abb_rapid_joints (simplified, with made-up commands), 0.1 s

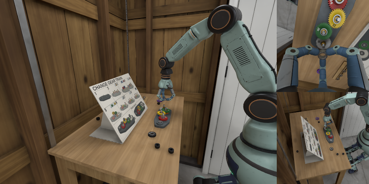R joints 29 13 105 7 51 -27, 388 -219 92, 0 0 -100, 99 -12 0, 20, tips 0 -18 131, 15 8 132, -15 8 132. Torso joints 155. Base. Camera 274 620 404, 33 -90 -29, -94 -34 -2
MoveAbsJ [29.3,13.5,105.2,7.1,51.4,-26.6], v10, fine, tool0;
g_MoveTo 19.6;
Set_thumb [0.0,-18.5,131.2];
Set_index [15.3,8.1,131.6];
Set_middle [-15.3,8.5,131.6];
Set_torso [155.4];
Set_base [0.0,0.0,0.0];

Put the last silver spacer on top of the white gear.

MoveAbsJ [29.1,13.8,105.4,7.1,50.9,-26.4], v20, fine, tool0;
g_MoveTo 4.4;
Set_thumb [0.0,-14.5,129.3];
Set_index [8.3,5.2,127.5];
Set_middle [-10.1,4.7,128.4];
Set_base [0.0,0.1,0.0];
